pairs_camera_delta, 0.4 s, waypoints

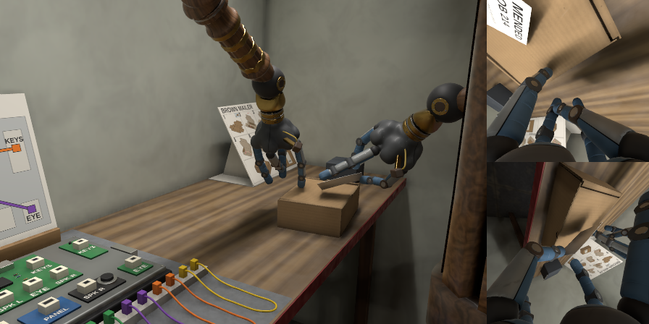R 302 24 1071, -43 52 74, -37 -85 38, 22, tips 0 -21 178, 146 0 158, 0 21 179, -146 0 157. L 102 42 1172, 14 85 51, -30 53 -79, 0, tips 0 -27 161, 59 3 192, -1 -35 190, -32 -3 189. Base. Camera 401, 1 -98 -22

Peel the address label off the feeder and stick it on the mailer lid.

R: position x=+31 y=-1 z=-22 rotation rx=-0.1 ry=-0.2 rz=-0.1 grip=+1 thumb thumb_x=+0 thumb_y=+0 thumb_z=+0 index index_x=+0 index_y=+0 index_z=+0 middle middle_x=+0 middle_y=+0 middle_z=+0 ring ring_x=+1 ring_y=+0 ring_z=+0 | L: position x=-5 y=+8 z=+3 rotation rx=+0.5 ry=-0.7 rz=+2.5 thumb thumb_x=+0 thumb_y=-1 thumb_z=-1 index index_x=-37 index_y=+2 index_z=-6 middle middle_x=+0 middle_y=+2 middle_z=+0 | base forward=+0 left=+0 turn_left=+0.1
